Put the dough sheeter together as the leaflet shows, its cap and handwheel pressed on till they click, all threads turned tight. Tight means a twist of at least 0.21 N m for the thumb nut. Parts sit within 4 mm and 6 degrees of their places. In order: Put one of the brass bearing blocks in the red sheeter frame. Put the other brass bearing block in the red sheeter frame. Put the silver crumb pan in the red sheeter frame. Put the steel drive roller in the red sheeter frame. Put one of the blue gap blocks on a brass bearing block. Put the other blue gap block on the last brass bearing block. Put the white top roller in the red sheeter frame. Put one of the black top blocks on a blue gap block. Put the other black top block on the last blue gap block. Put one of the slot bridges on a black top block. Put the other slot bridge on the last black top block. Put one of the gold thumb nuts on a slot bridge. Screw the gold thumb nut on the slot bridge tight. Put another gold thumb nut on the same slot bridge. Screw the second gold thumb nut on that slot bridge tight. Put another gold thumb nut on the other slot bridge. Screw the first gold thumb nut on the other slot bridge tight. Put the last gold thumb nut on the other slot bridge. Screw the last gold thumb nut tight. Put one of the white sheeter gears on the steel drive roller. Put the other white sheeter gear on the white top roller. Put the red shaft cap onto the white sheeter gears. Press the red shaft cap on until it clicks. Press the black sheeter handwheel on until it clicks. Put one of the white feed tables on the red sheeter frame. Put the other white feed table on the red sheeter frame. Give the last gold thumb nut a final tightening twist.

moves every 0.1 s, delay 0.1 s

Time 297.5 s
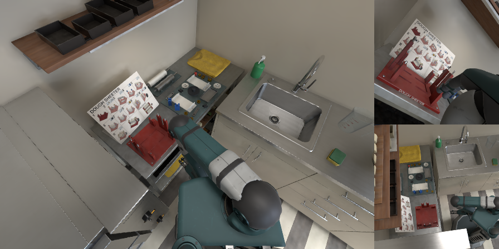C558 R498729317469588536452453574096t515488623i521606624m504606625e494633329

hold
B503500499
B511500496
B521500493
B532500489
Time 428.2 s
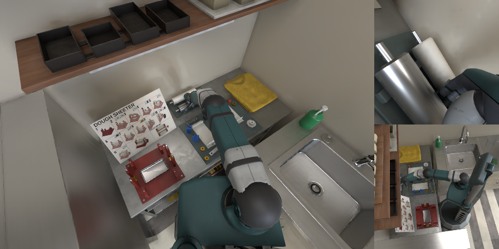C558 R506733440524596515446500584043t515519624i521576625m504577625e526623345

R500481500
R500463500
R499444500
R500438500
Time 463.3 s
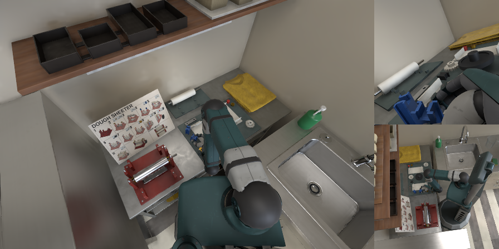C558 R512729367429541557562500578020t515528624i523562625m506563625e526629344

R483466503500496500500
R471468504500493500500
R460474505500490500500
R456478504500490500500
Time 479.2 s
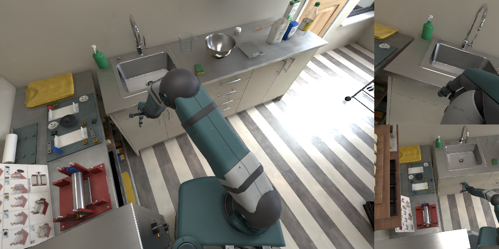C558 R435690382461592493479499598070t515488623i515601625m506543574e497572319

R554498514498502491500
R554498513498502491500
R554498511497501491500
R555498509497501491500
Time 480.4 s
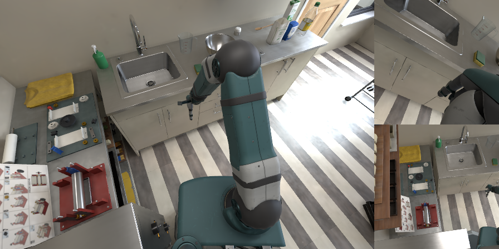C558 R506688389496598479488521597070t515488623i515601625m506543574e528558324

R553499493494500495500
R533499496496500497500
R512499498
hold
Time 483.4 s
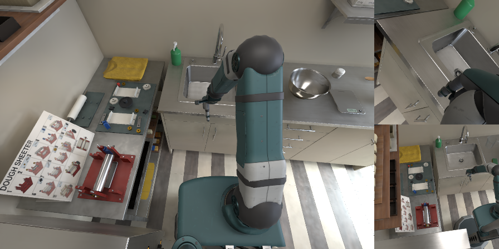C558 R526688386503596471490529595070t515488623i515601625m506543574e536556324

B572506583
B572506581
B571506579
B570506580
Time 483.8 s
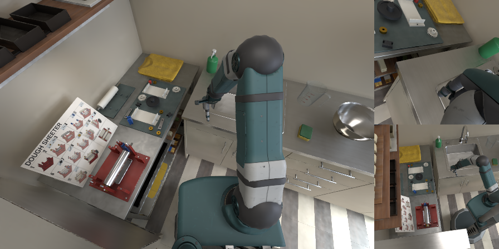C558 R526688386503596471490529595070t515488623i515601625m506543574e537556324

B568506577
B565505573
B562505569
B559505567
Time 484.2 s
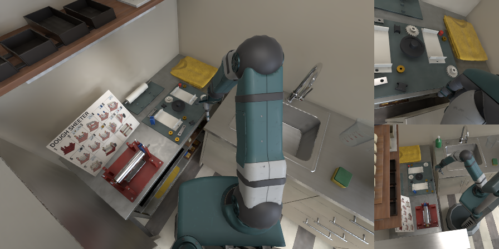C558 R526688386503596471490529595070t515488623i515601625m506543574e537556324

B555504562
B550504555
B545503550
B540503543
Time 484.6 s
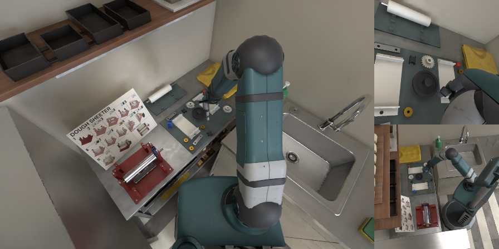C558 R526688386503596471490529595070t515488623i515601625m506543574e537556324

R501500499 B534502536
B529502529
B523501521
B516501513
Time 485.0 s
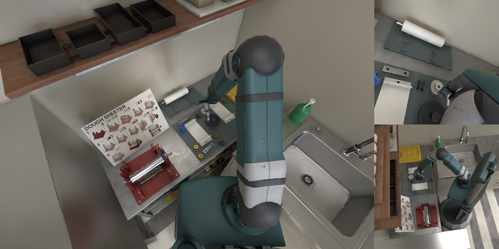C558 R527688386503596471490529595070t515488623i515601625m506543574e537556324

R501499499 B509501507
B504501503
hold
hold
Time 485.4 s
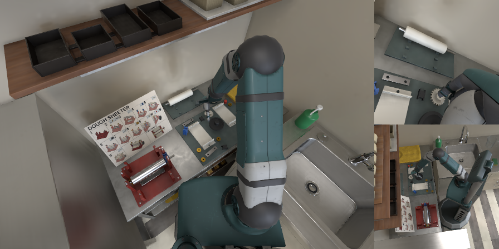C558 R527688386503596471490529595070t515488623i515601625m506543574e537556324

hold
B500500500
Ri501505499m500500504
Ri504505499m499505522
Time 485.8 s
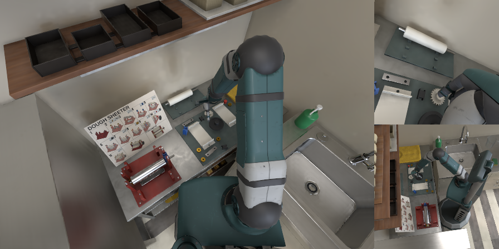C558 R527688386503596471490529595070t515488623i515601625m506543574e537556324

Ri507503499m499528543
Ri507501500m500552543
Rm501554525
Rm501536506
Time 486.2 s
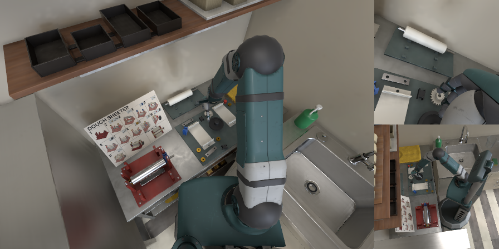C558 R527688386503596471490529595085t515488623i522605624m505570619e537556324

Rm501516500
hold
R499501499501498500500t500505501i500494501m500496500
R490508496506489497500m500496500
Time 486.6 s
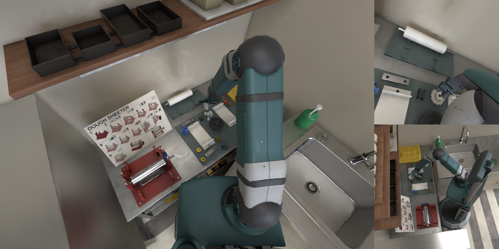C558 R527688386503596471490529595096t515488623i524606624m506606625e537556324

R481516493512479495500t500508501i500492501m500491500
R477520491515474493500t500507501i500494501m500495500
R476520490516474492500t500506500i500495500m500491500
R477521490516475492500t500505500i500496500m500495500
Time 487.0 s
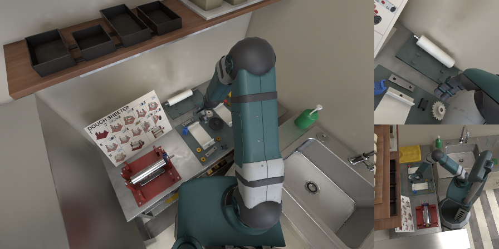C558 R521693384515598488466516593086t515496624i524597626m506598625e533558325

R476521490516475491500t500509500i500492500m500491500
R476522489517475490500t500503500i500499500m500499500
R476522488518476490500t500507500i500497500m500497500
R477522487519477490500t500504500i500491500m500495500
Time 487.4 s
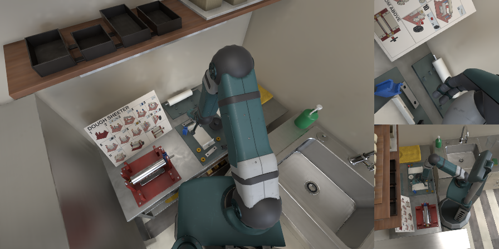C558 R511703381527594521435502576071t515504625i523590626m506590625e524566330

R478523488519478489500t500509500i500489500m500489500
R478524487520478489500t500504500i500495500m500493500
R478524487521479489500t500505500i500501500m500498500
R478524487522480489500i500495500m500495500
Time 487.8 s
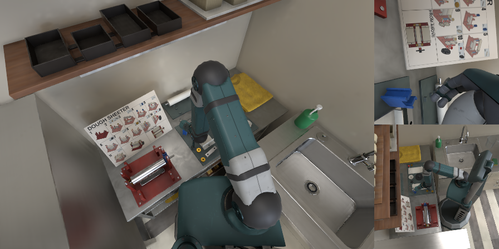C558 R502712377529578556413497549055t515511625i523581626m506581626e514581335

R480522488521482489500t500503500i500496500
R487514492513489493500t500504500i500495500m500495500
R495505497t500504500i500496500m500497500
Rt500504500
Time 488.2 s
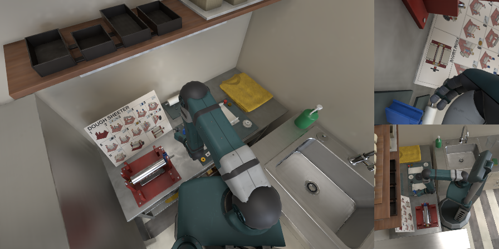C558 R494720373522555580403501526048t515515625i523578626m506577626e506600337

Rm500498500
Rt500506499i500496499m500496499
Rt500501500i500499500m501500500
Ri500501500m500501500
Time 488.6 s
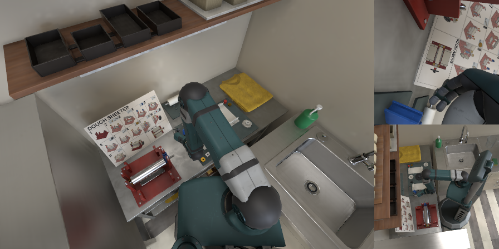C558 R494720373522555581403500526039t515519624i523574626m506573625e505600337

R499499500
hold
R500500500
hold
hold
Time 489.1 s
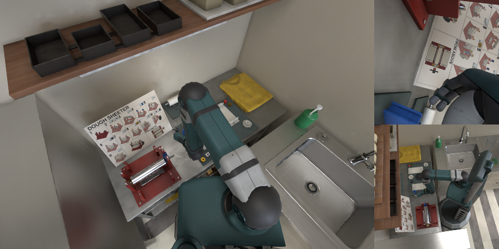C558 R494720373522555581403500526040t515519624i523575626m506574625e505600337

R502510507500501500500
R504520513500502500500
R505522514500502500500
R504518512501502500500
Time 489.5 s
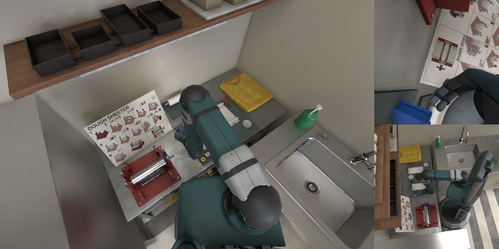C558 R495725377523555580404500528040t515519624i523575626m506574625e506604338

R503513508
R502509505500501500500
R501505503
R500501501
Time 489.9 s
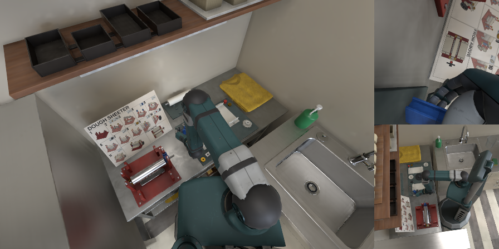C558 R496731380525554580404500530040t515519624i523575626m506574625e508610340

hold
Rt500505500i500495500m500495500
hold
Rt500505500i500495500m500495500
Rt500505500i500495500m500495500
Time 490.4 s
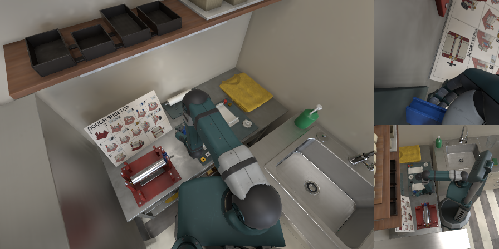C558 R496731380525554580404500530032t515523624i523570626m506570625e508611340

Rt500504500i500495500m500495500
Rt500505500i500494500m500495500
Rt500505500i500494500m500495500
Rt500500499i500497500m500495500
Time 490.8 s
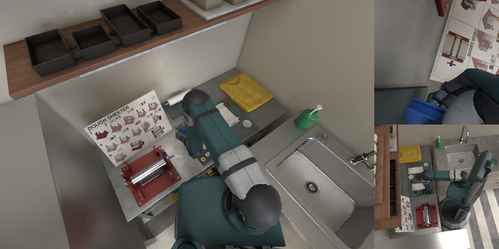C558 R496731380525554580404500530022t515528625i524564626m506564626e508611340

Rt500504499i500498499m500499499
Rt501509497i500497498m500498498
Rt501513497i499496498m500497498
hold
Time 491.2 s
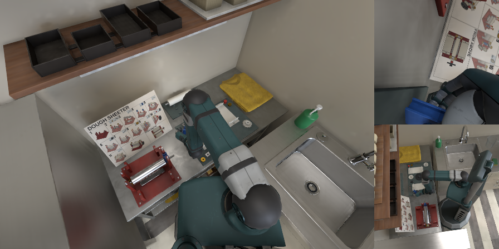C558 R496731380525554580404500530020t515529624i524563625m506564625e508611340

Rt501510498i499495499
hold
hold
R500492500
R500482500
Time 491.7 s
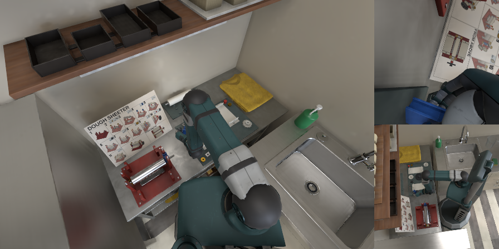C558 R496731380525554580404500530020t515529624i524564625m506564625e508611340

R500467500
R499453499
R494449496500498500500
R486454491500496500500
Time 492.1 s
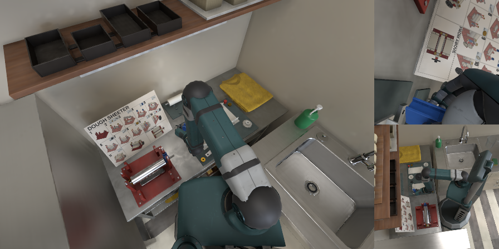C558 R496717380525555580404500529020t516529624i524564625m506564625e508597338

R474468483500493500500
R463482476500490500500
R457492472501488500500
R456497470500487500500
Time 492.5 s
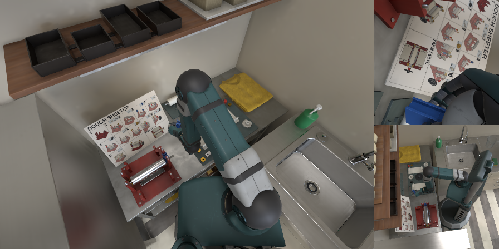C558 R485703373516555582402500519020t515529624i524564625m506564625e503582330

R457498468500487500500
R458497467500487500500
R459497464500488500500
R461496462500488501500
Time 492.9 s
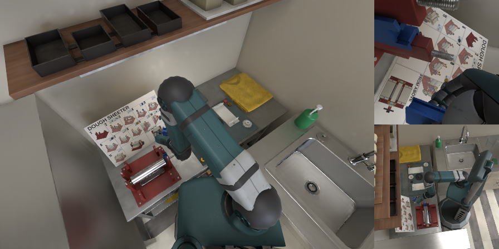C558 R466701360501554584400501501019t516529624i524564625m506564625e491581321

R463495460500488500500
R465494459500487500500
R467492457500487500500
R469490456499488500500
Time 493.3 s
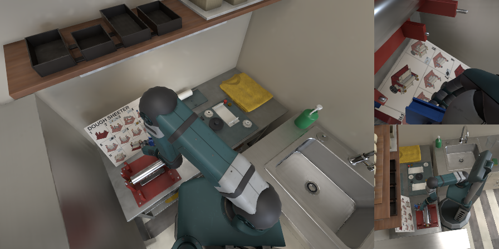C558 R449699343485554583402501482019t516529624i524564625m506564625e482579310

R472488455499488500500
R474487454500488501500
R476486453500488501500
R478484453500488500500
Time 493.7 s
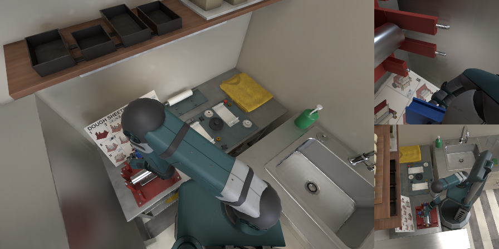C558 R436694324470555578407500464019t516529624i524564625m506564625e477574296

R480483453500488500500
R481486454500488500500
R485501462500490500500
R489515474500493500500
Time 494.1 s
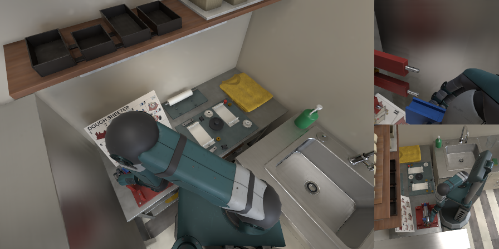C558 R427688304457554572415500448019t516529624i524564625m506564625e475567283

R494514486
hold
hold
hold
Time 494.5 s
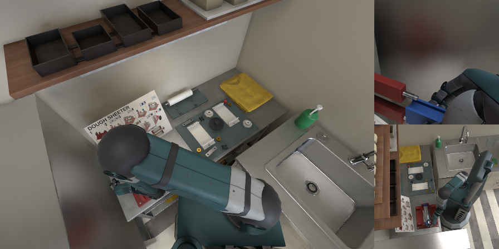C558 R424692297452554569418501443019t516529624i524564625m506564625e472571279

hold
hold
R499505500499500500500
R498511500
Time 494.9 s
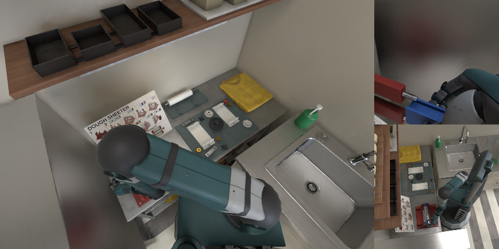C558 R424692297452555569418500443019t516529624i524564625m506564625e472571279

R498511500499500499500
R499509500t500509497
R501508500500500500500
R501508500
